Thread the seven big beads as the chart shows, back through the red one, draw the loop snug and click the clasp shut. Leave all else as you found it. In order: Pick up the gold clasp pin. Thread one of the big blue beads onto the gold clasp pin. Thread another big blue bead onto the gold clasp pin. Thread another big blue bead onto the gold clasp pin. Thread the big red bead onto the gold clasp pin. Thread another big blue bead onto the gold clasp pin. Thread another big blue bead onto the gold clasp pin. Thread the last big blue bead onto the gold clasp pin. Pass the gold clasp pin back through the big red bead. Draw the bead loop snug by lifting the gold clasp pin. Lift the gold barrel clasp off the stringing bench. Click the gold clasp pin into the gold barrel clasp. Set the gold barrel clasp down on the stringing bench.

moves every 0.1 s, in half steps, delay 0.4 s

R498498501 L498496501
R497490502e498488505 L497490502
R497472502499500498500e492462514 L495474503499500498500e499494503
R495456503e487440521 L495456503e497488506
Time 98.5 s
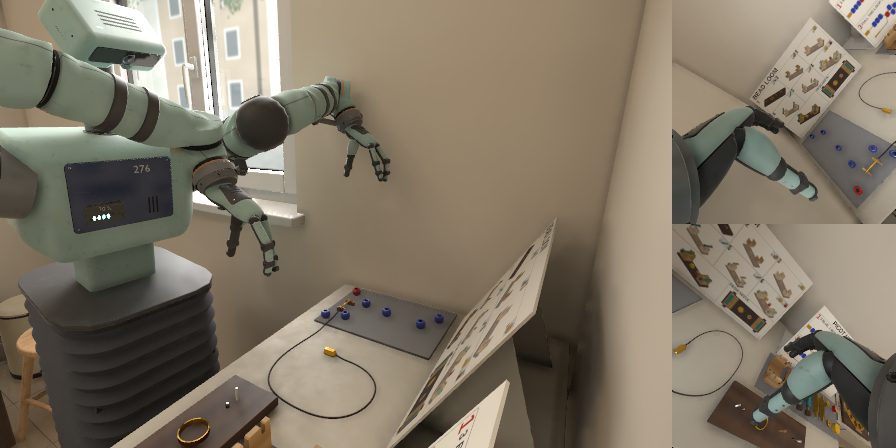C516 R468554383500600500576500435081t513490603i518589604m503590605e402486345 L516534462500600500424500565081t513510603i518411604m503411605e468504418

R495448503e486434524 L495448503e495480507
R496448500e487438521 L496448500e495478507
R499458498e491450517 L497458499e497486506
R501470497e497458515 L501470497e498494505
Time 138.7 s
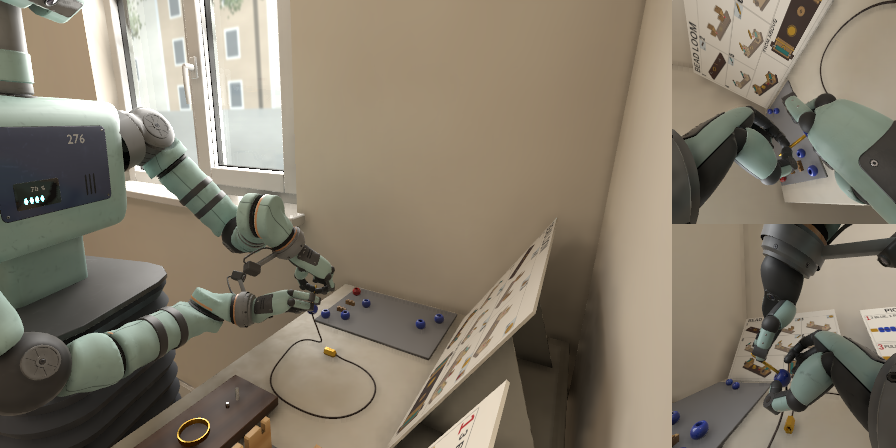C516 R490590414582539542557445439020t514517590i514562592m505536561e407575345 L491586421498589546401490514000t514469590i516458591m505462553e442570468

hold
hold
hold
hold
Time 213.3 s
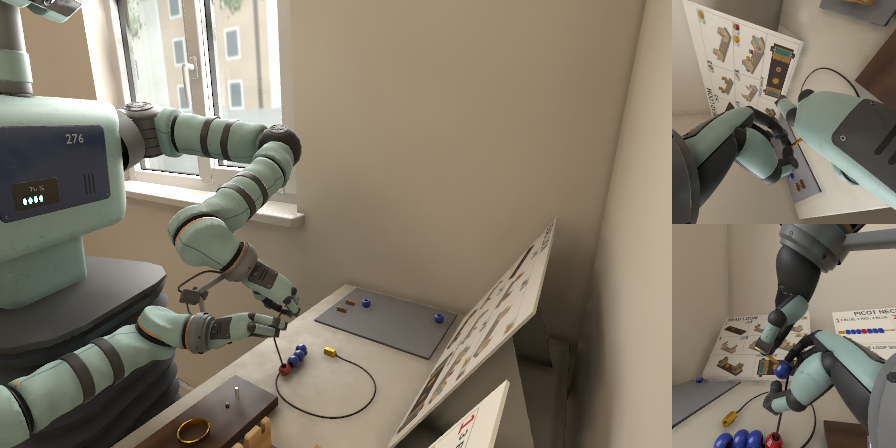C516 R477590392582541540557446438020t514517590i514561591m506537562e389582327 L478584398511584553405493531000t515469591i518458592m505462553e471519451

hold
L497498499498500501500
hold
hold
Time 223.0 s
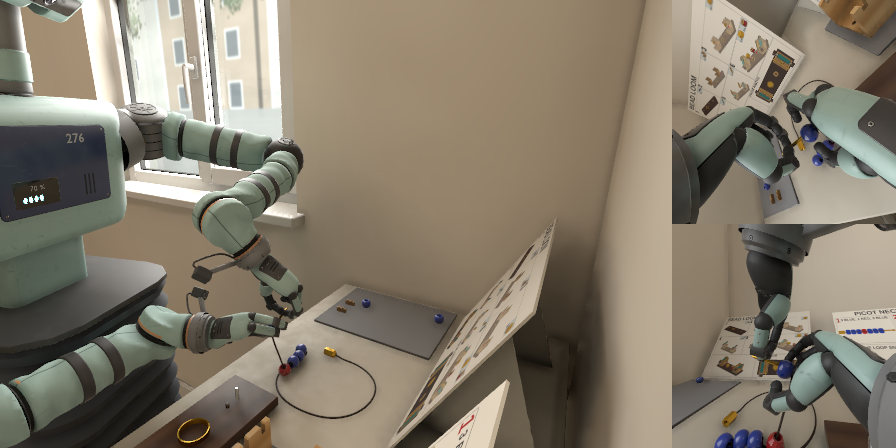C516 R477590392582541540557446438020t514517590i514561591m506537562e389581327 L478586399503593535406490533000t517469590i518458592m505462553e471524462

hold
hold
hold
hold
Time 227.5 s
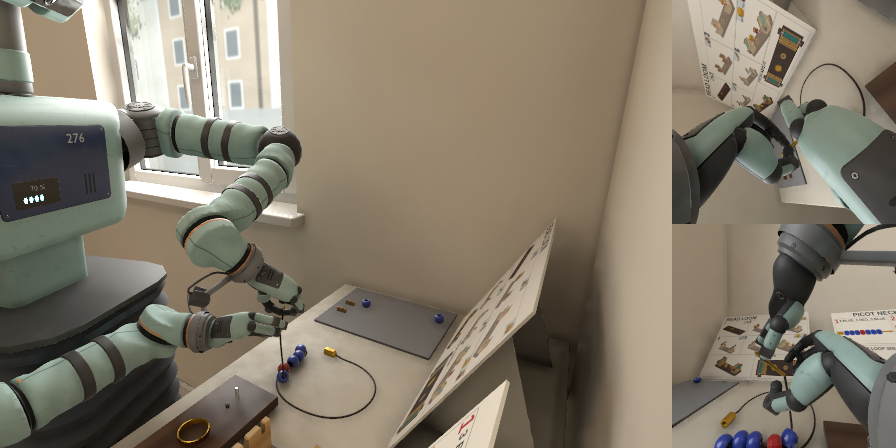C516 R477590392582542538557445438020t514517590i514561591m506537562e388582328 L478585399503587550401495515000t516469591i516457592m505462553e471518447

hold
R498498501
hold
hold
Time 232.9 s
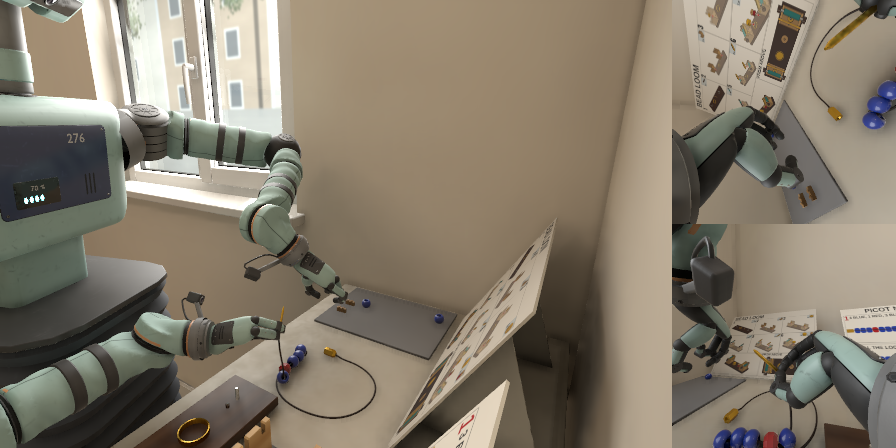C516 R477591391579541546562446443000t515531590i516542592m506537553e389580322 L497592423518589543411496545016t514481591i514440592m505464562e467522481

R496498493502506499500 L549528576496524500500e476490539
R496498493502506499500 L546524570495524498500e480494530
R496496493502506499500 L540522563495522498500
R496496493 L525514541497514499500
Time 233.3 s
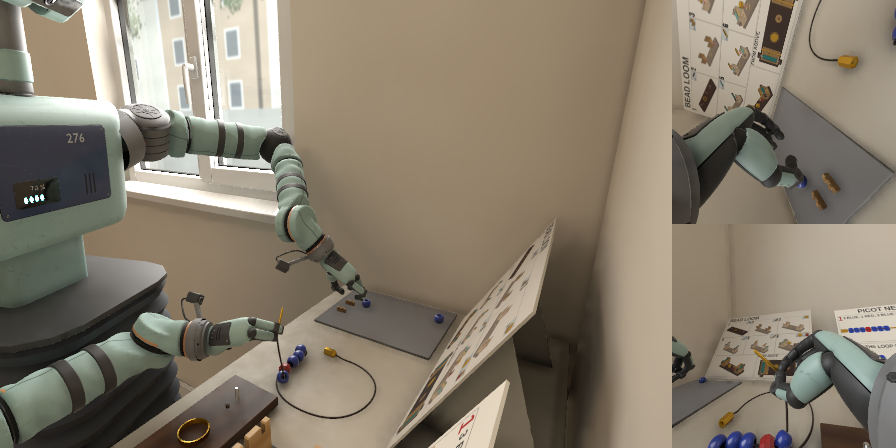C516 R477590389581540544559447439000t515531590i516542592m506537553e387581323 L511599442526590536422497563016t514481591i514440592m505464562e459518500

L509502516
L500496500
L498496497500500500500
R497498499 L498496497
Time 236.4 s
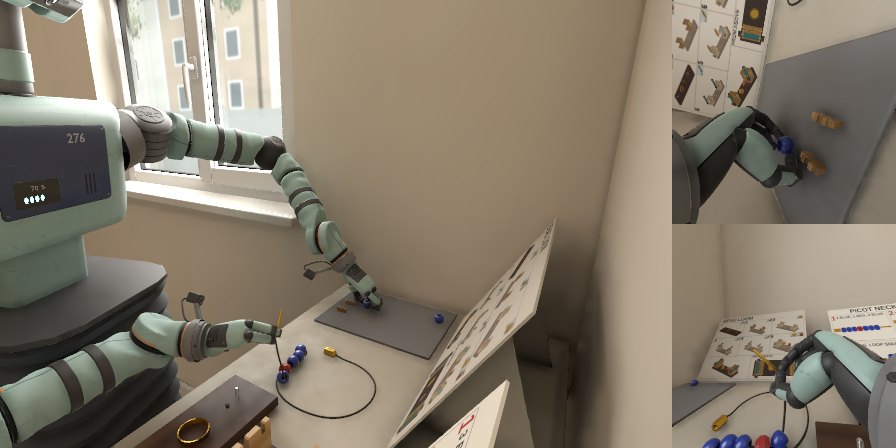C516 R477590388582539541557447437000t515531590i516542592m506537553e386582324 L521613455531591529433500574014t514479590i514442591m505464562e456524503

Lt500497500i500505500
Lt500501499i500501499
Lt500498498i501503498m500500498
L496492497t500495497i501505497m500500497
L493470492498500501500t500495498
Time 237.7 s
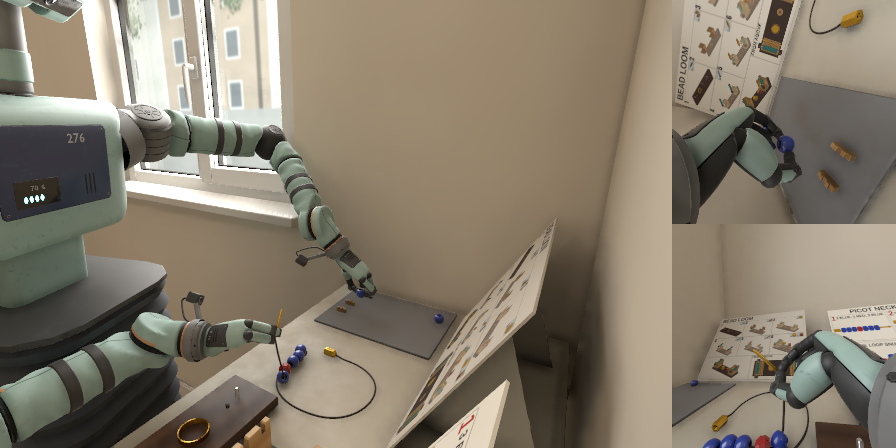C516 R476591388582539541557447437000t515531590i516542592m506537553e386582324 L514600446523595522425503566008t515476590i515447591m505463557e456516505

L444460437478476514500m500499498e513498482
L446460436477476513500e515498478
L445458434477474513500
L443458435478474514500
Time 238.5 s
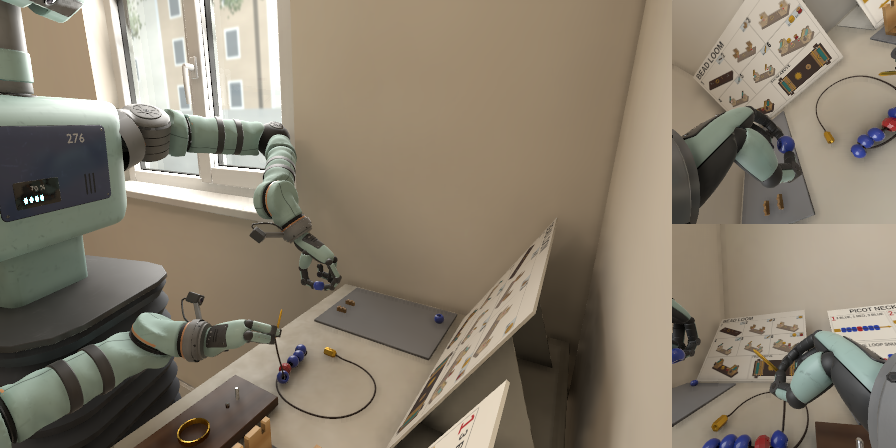C516 R476590388582539541556447437000t515531590i516542592m506537553e386582324 L489583418499600493405501532008t515476590i515447591m505462553e460516498

L479520450484480511500e514534460
L488516470490488506500e507522476
L494504490e502508495
hold
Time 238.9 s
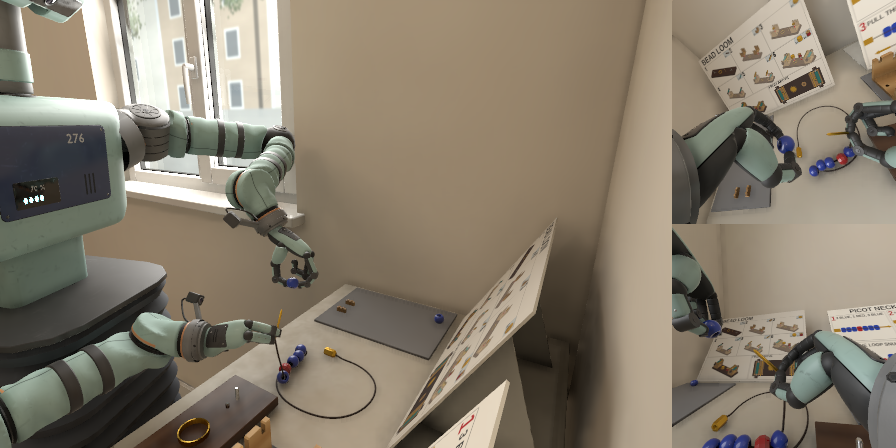C516 R476590388582539541556447437000t515531590i516542592m506537553e386582324 L480578406493597478401496516008t515476590i515447591m506462553e463519493

hold
hold
hold
hold
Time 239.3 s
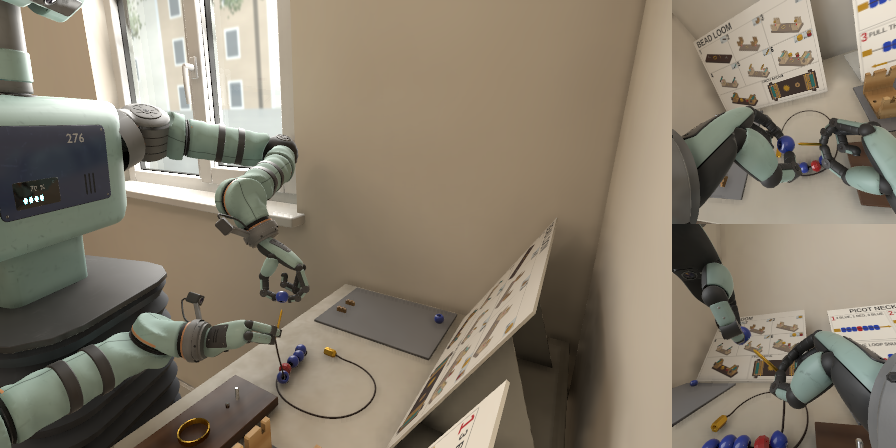C516 R477590388582539541556447437000t515531590i516542592m506537553e386582324 L477581399490595469401492507008t515476590i515447591m506462553e465523487

L500500500
hold
hold
L497496499
hold
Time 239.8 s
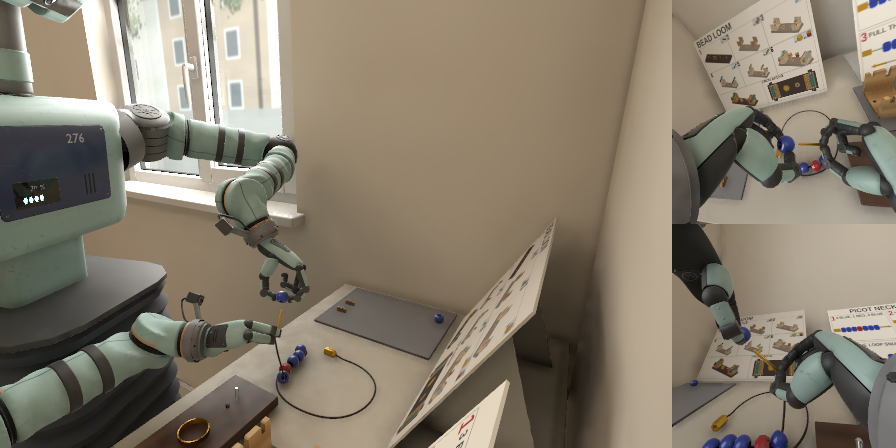C516 R476590388582539541556447437000t515531590i516542592m506537553e386582324 L477581399490595469401492507008t515476590i515447591m506462553e465523487

L498500497499502503500
L500508491497506506500
L498516485497506506500
L496518481
L493520479
L492520477
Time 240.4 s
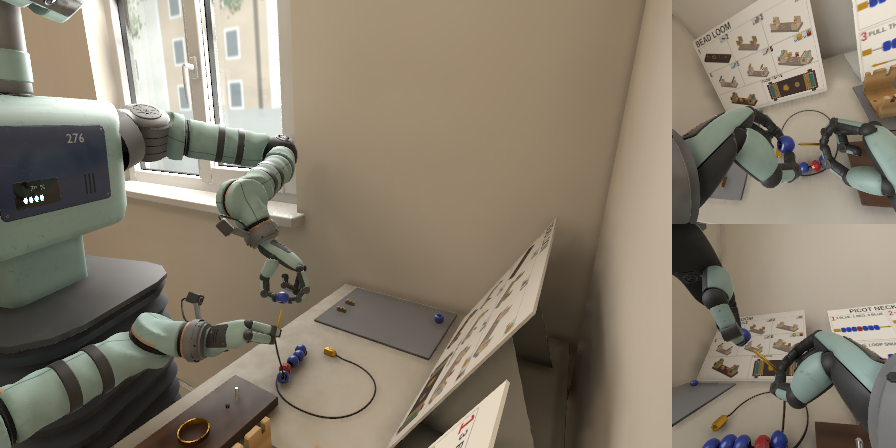C516 R476590388582539541556447437000t515531590i516542592m506537553e386582324 L477581399489595469401491508008t515476590i515447591m506462553e465524487

L492516482
L495506491
hold
hold
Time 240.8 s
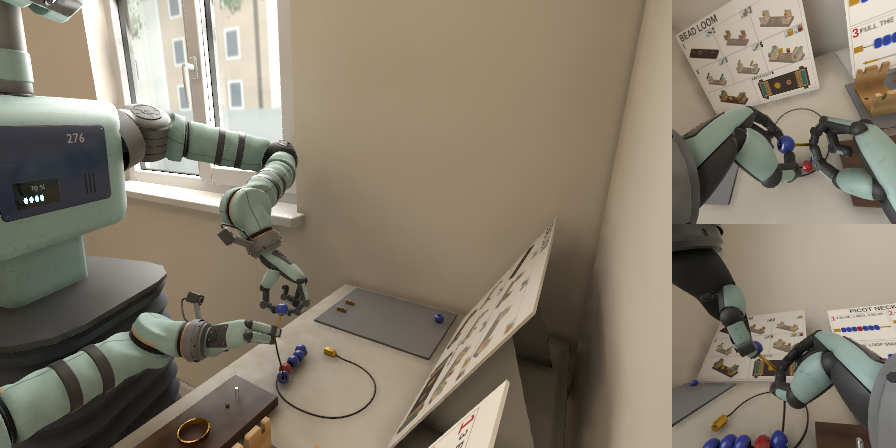C516 R476590388582539541556447437000t515531590i516542592m506537553e386582324 L476587394485594468401488511008t515476590i515447591m506462553e465528483

hold
L497496499503500501500i500504499
L499496498506502499500t500498500i500501500
L499496498519504496500t500501500i500499500
L496496497532504496500t500502500
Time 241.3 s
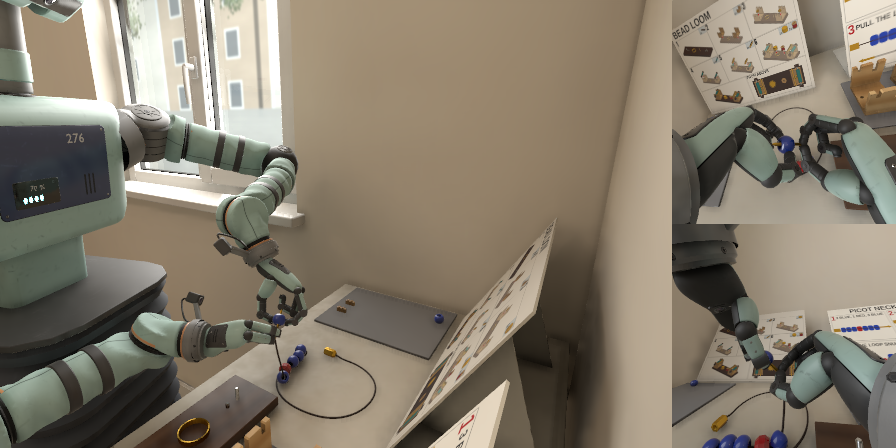C516 R476590388582539541556447437000t515531590i516542592m506537553e386582324 L476588393485594468401488511008t515476590i515447591m506462553e465530482

L498494497538506495500t500502500i500499499
L498494497540506494500t500503500i500498499e520468434
L498494497539506492500
L499494498539506492500i500498500m500500501
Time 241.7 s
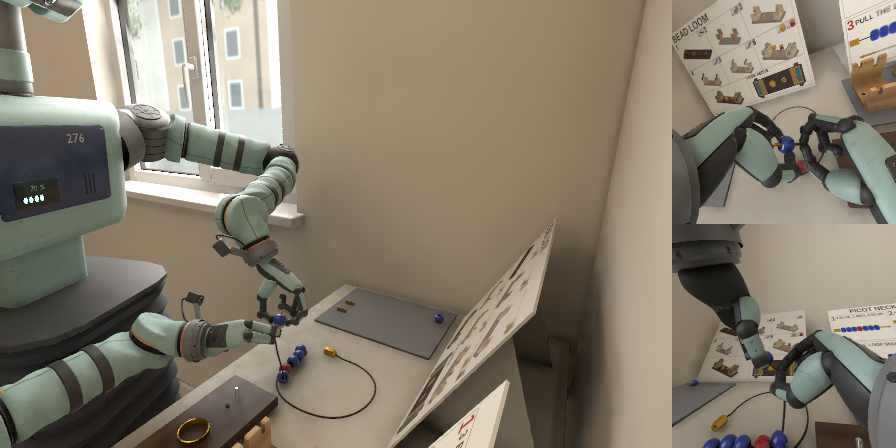C516 R476590388582539541556447437000t515531590i516542592m506537553e386582324 L476588393486596475401488511009t515476591i515446592m505462553e467528479

L499492498538506495500m500501504
L499492498538504495500m500500505
L499492498537504493500i499499501m500500505
L499490498537506493500m500500505
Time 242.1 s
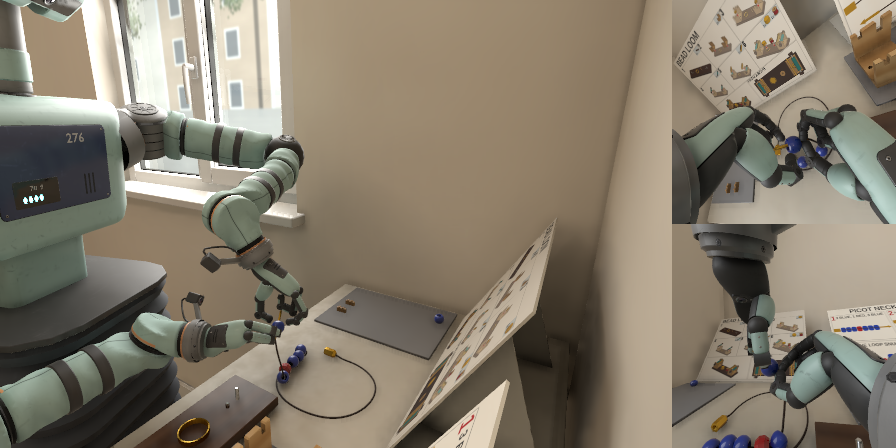C516 R476590388582539541556447437000t515531590i516542592m506537553e386581324 L476588393491599507401490513014t515480590i515444591m505462553e471521462

L499490498538506495500m500501504
L499492498536506494500
L498494501523504496500
Lm500500501
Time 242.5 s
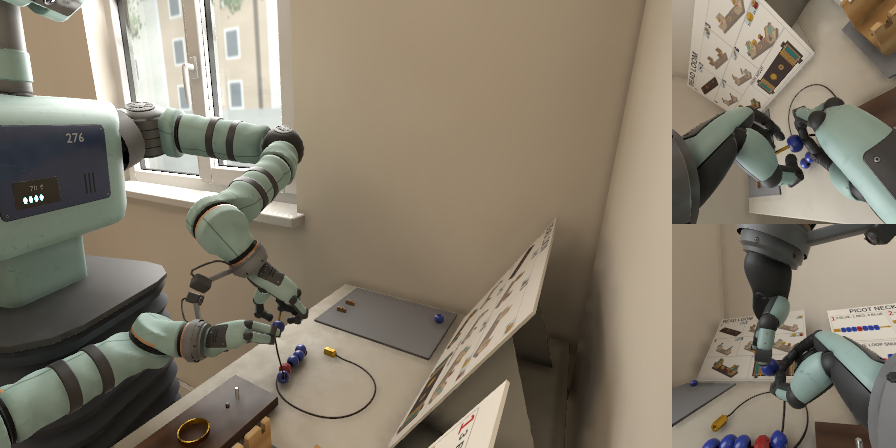C516 R476590388582539541556447437000t515531590i516542592m506537553e386581324 L477587394496595532401491513014t515480590i515443591m505463558e472517451

hold
hold
hold
hold
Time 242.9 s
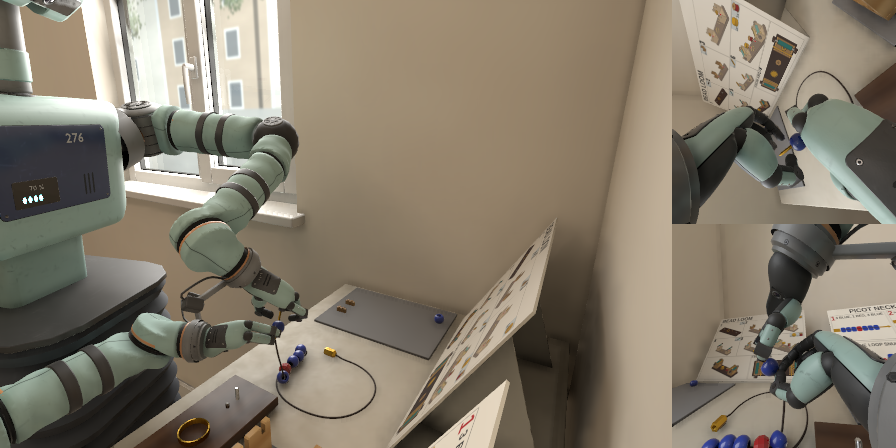C516 R476590387582539541556447436000t515531590i516542592m506537553e386581324 L477585394501584554402491515014t515480590i514442592m505464562e470513439

hold
L497498502
hold
hold
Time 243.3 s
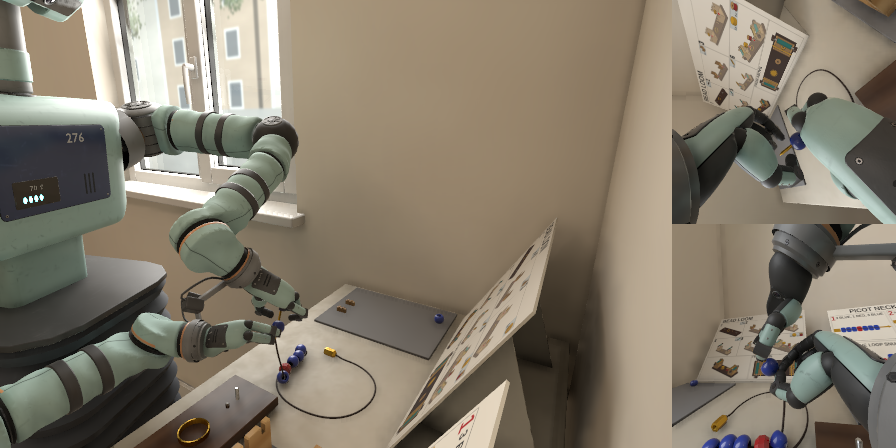C516 R476590388582539541556447437000t515531590i516542592m506537553e386581324 L477585395501584554402491515014t515480590i514442592m505464562e470513440

hold
L497496499t500495500i501505500
L496496500
Li501505500
Lt500498500i500505500
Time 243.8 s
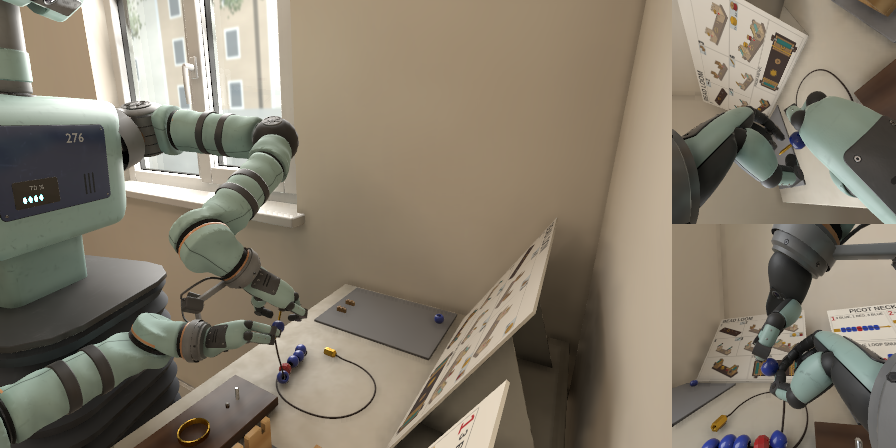C516 R476590388582539541556447437000t515531590i516542592m506537553e386581324 L477586395501584554402491515014t515480590i514442592m505464562e470513440

Lt500498500i500505500
Lt500498500i500505500
Lt500497500i501505500
Lt500497500i501505500
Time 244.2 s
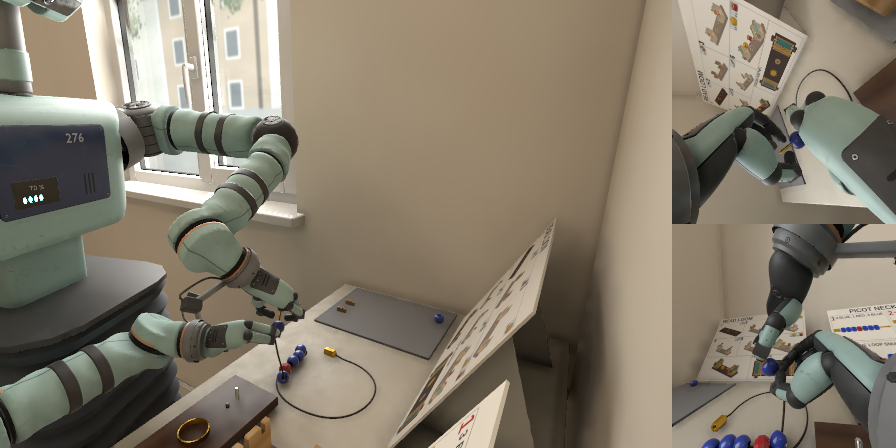C516 R476590388582539541556447437000t515531590i516542592m506537553e386581324 L476585395501584554402491515006t515475591i515448592m505464562e470513439

Lt500496500i501505500
Lt500496500
Lt500496500i500500499
Lt500499499i500503498
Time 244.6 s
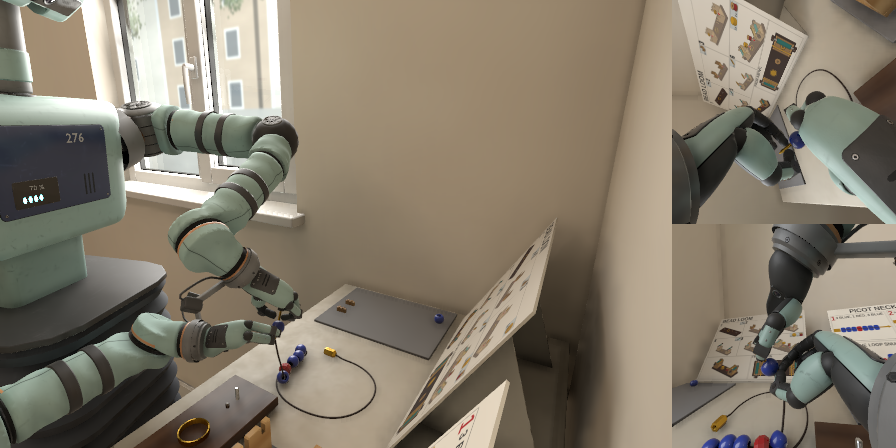C516 R476590388582539541556447437000t515531590i516542592m506537553e386581324 L476585395501584554402491515000t515472591i516454592m506464562e470513439

Lt501495497i501507496m500500498
Lt501492495i502510494m500500497
Li502508495
Lt501491495i502509494m500500497
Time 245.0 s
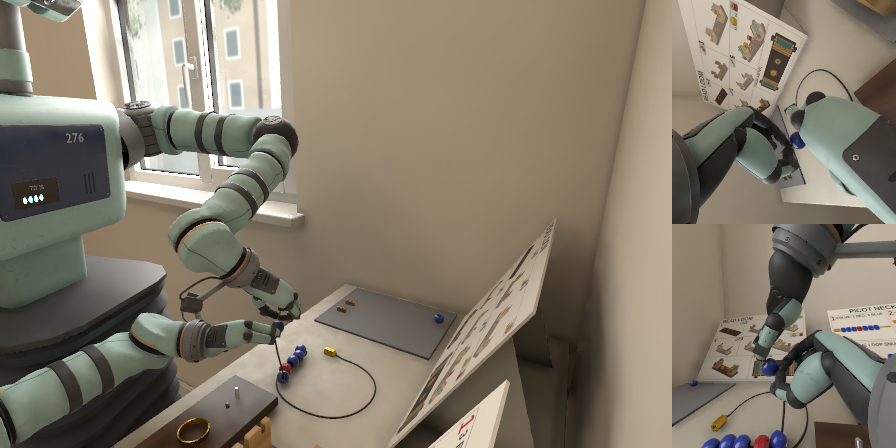C516 R476590388582539541556447437000t515531590i516542592m506537553e386581324 L476585395501584554402491515000t515469591i516456592m506464562e470513439

hold
Lt501490495i502510494m500500497
Rt500507496i501492494
Rt500503499i500497498
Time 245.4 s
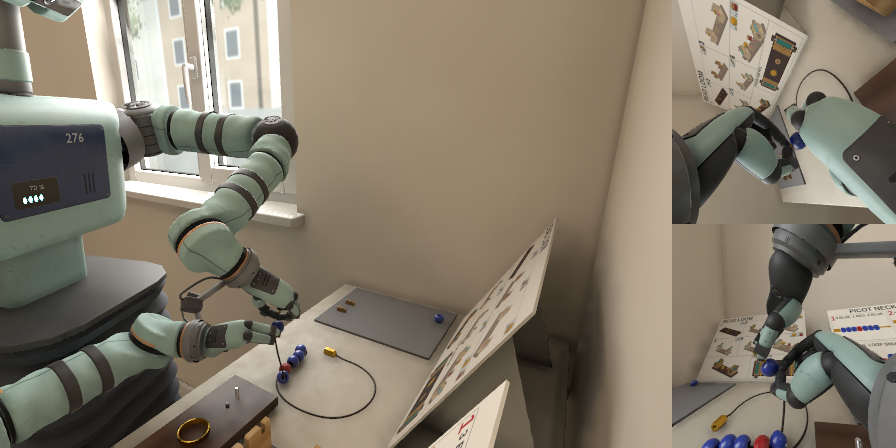C516 R476590388582539541556447437000t515531590i516542592m506537553e386581324 L476585395501584554402491515000t515469590i516458591m506464560e470513439

Rt500499500i500501500 Lt501490494i502510493m500500497
Rt500498500
Rt500498500i500502501
Rt500497500i499503501
Rt500494501i499507500m500500501 Lm500499499
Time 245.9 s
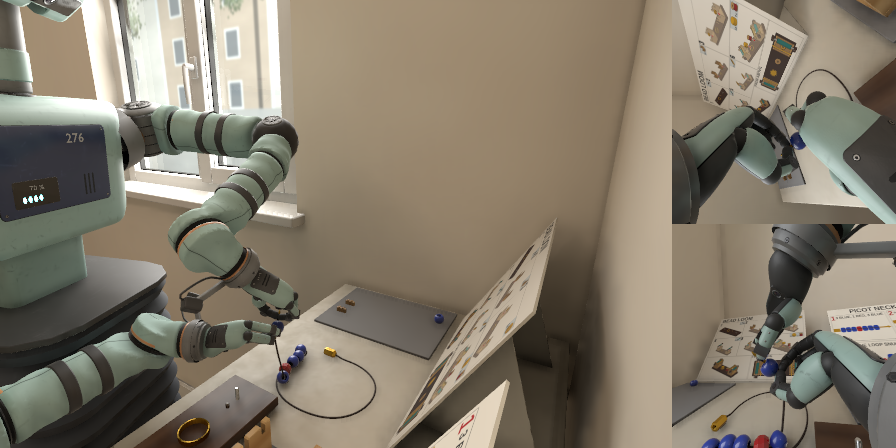C516 R476590388582539541556447437000t515531590i516542592m506537553e386581324 L476585395501584554402491515000t515469591i516458592m506464556e470513439

Rt499488501i498513499m500499505
Rt499488499i498516499m500500505
Rt499492500m499500505
Rt500498500m499500505
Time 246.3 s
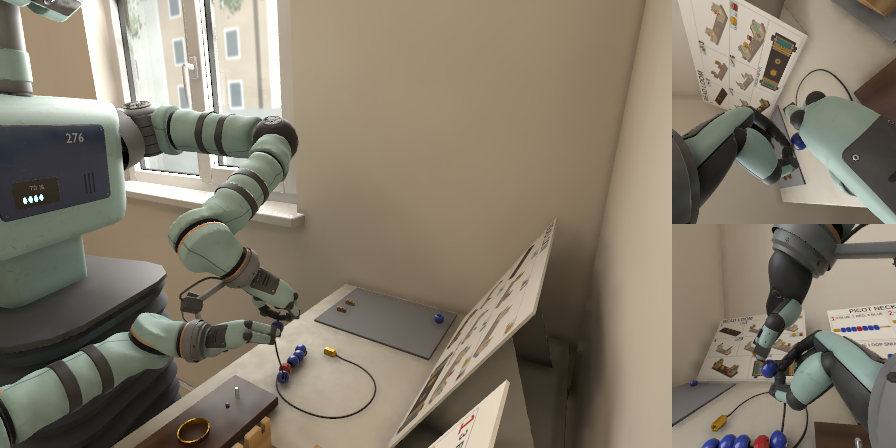C516 R476590388582539541556447437000t515529590i516544592m506537553e386581324 L476585395501584554402491515000t515469590i516458592m506464554e470513439

hold
hold
hold
hold
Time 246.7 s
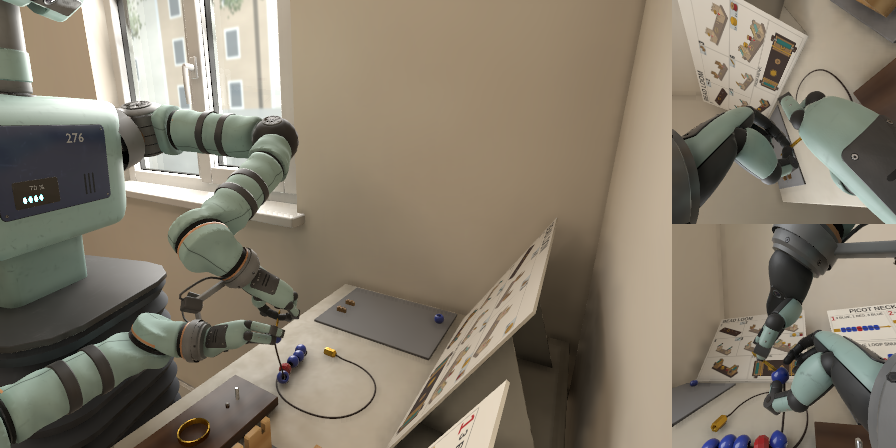C516 R476590388582539541556447437020t514516591i514561591m505537559e386581324 L476585395501584554402491515000t515469590i516458592m506463553e470513439

hold
hold
R497498504500492500500t500503500i500498500
R496500505501486502500t501505500i501495500
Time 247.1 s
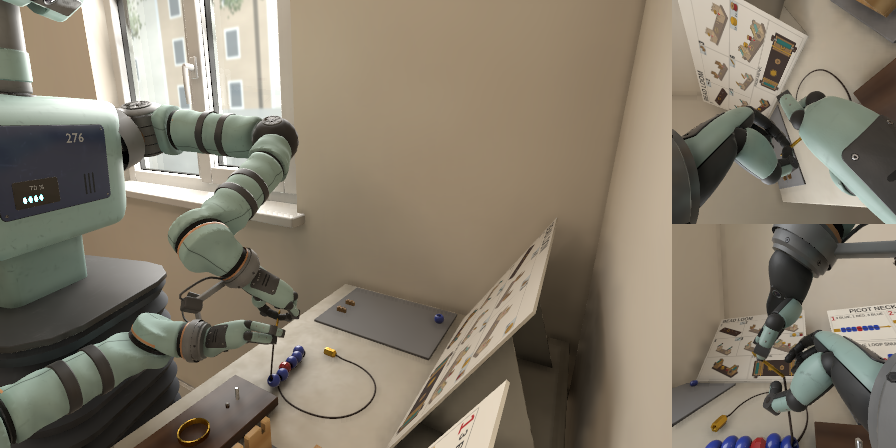C516 R476590388582539541556447437020t514517591i514562591m505536562e386581324 L476585395501584554402491515000t515469590i516458592m506463553e470513439

R496500505501490502500
R498498501t500503500i500495500
Ri500495500
R498496501t500502500i501495500
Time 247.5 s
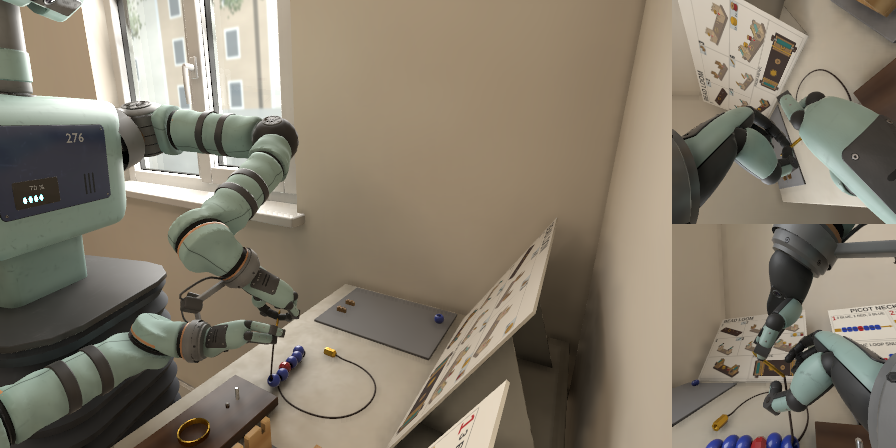C516 R476591388581539544559447439018t514518591i514561591m505536562e387581321 L476585395501584554402491515000t515469590i516458592m506463553e470513439

Rt500502500i501495500
Rt500503500i500495500
Rt500503500i500495500
Rt500503500i500495500
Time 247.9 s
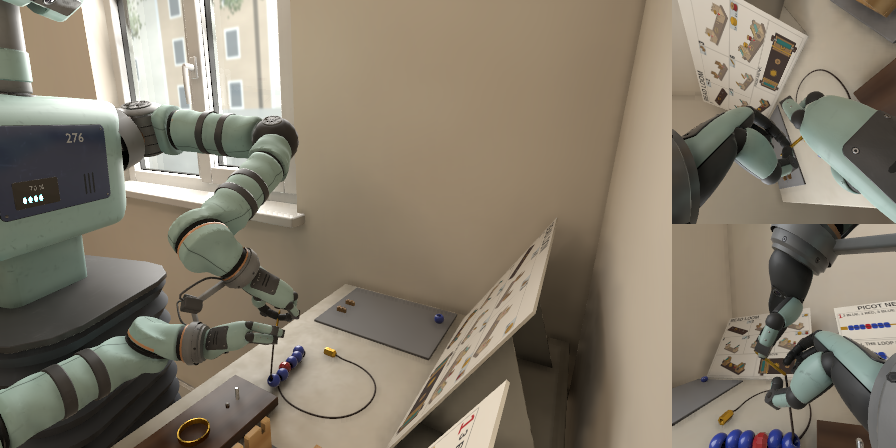C516 R476591388579539547561448440012t514522591i514555592m505536562e387580321 L476585395501584554402491515000t515469590i516458592m506463553e470513439

Rt500503500i500495500
Rt500503500i501495500
Rt500504499i501495499
Rt500505499m500500501
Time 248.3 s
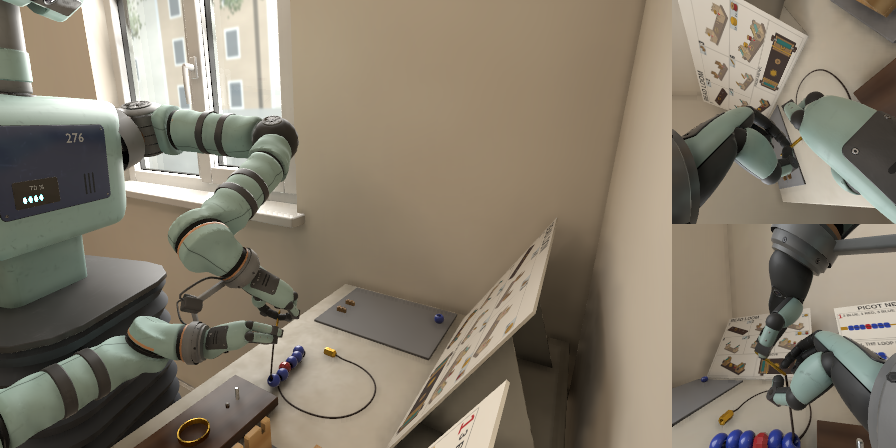C516 R476591388579539547561448440006t514525591i515550592m505536562e387580321 L476585395501584554402491515000t515469590i516458592m506463553e470513439

Ri500500499
Rt500500499i500499500
Rt501503498i501495497m500500499
Rt501507496i502491494m500500497
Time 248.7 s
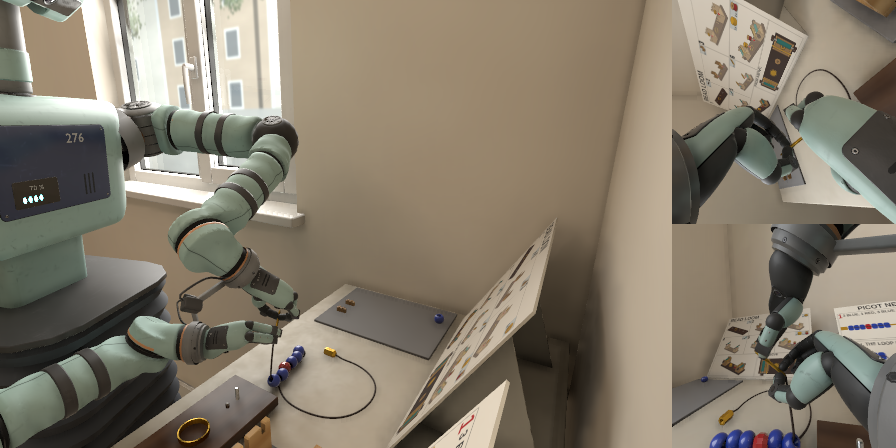C516 R476591388579539547561448440000t514529591i516544592m505536562e387580321 L476585395501584554402491515000t515469590i516458592m506463553e470513439

Rt501509495i502489493
Ri502491494m500500497
Rt501510496i502490494m500500497
hold
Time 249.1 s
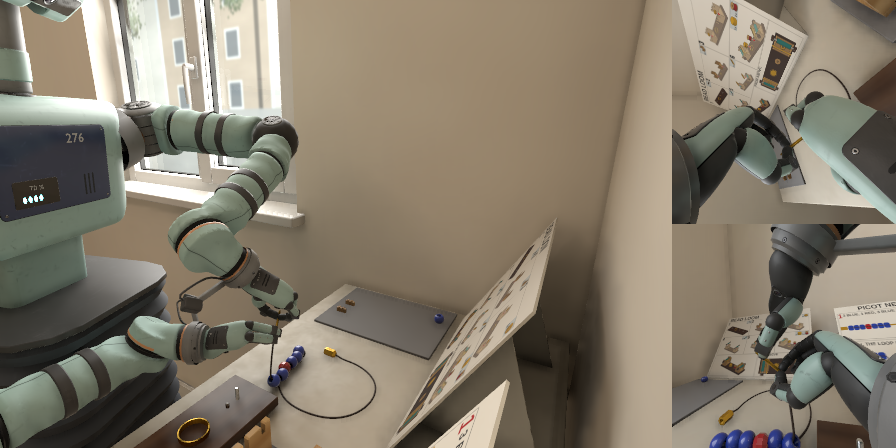C516 R476591388579539547561448440000t515531590i516543591m505536562e387580321 L476585395501584554402491515000t515469590i516458592m506463553e470513439

Rm500500497 Lt500492495i501508495
Rt501509495i502490493 Lt500497499i500503499
L497496499t500501500i499500500
Rm500500498 Lt500502500i499499500
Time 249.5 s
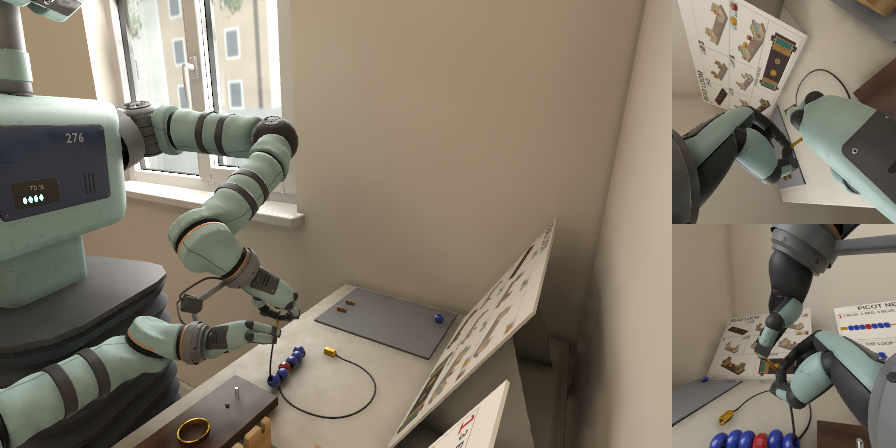C516 R476591388579539547561448440000t515531590i516542591m505536558e387580321 L476585395501584554402491515000t515469590i516458592m506463553e470513439

Lt500502500i500498500
Lt500503500i500497500
Rm500501499 Lt500506500i499491500m500500502
Lt499510501i498487500m500500505
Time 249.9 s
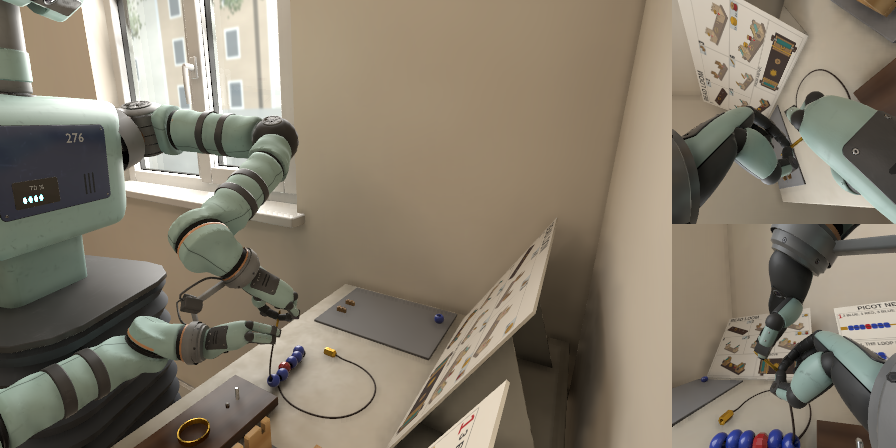C516 R476591388579539547561448440000t515532590i516542592m505536555e387580321 L476585394501584554402491515000t515469591i516457592m506463553e470513439

Lt499511501i498487500
Lt499506500i499492499m500500505
Lt500501499m500500504
Lm500501504
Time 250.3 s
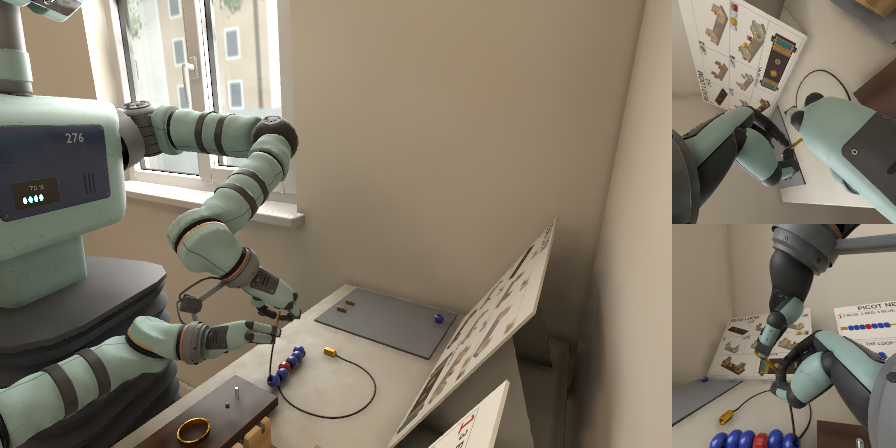C516 R476591388579539547561448440000t515532590i516542592m505537554e387580321 L476585394501584554402491515002t515473591i516453592m506463553e470513439

L498496501
L498494501
L500492500
L512482500
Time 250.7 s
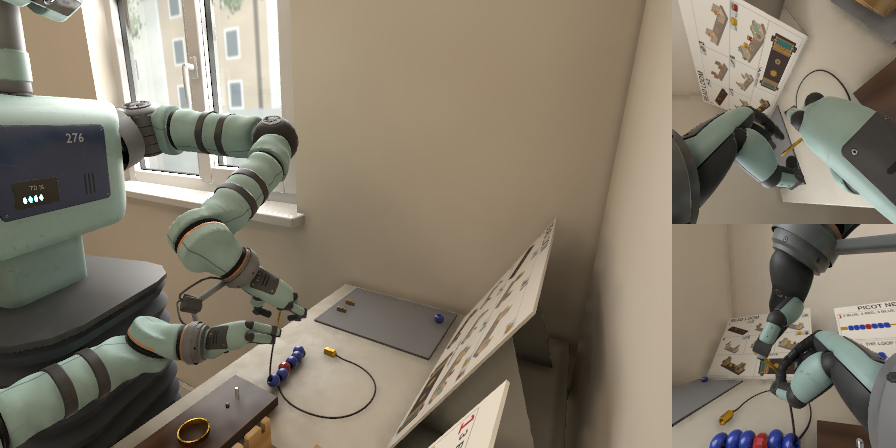C516 R476591388579539547561448440000t515532590i516542592m505537553e387580321 L476585394501584554402491515017t514481591i514441591m506463560e470513439

L527476508497502499500
L548490533496504497500
L564510558496506497500
R500498500 L571520570496506497500
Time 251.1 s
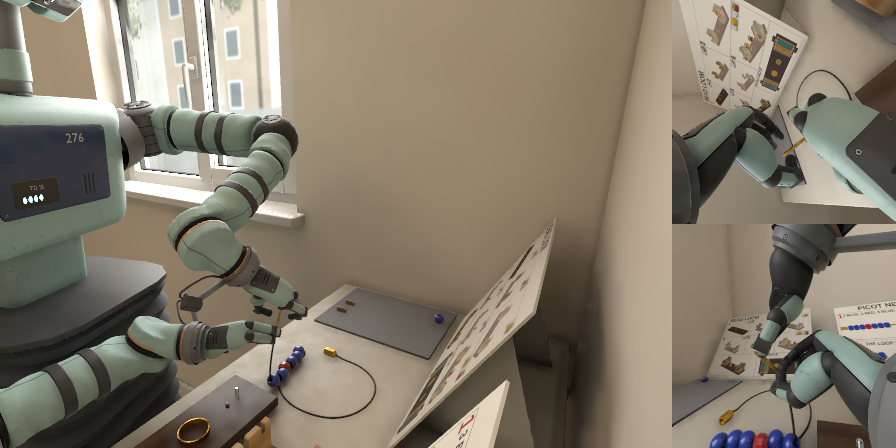C516 R476591388579539547561448440000t515532590i516542592m505537553e387580321 L477584394501584554402491515016t514481591i514441591m506464562e470512439

R501498497 L572522572495506498500
R499496494499502498500 L571522570495508498500
R498496492499504498500 L572520567496508497500
R498496492 L572520567496506497500
